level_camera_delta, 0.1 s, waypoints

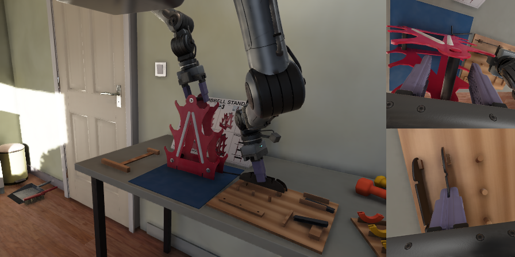R 245 350 772, 27 94 -21, -60 0 -80, 2. L 24 116 939, 31 95 -1, 82 -27 -50, 58. Base. Camera 400, 1 24 97, 100 -4 0

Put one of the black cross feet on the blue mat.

R500499500500499499498 L499501498495498484500 B500500500
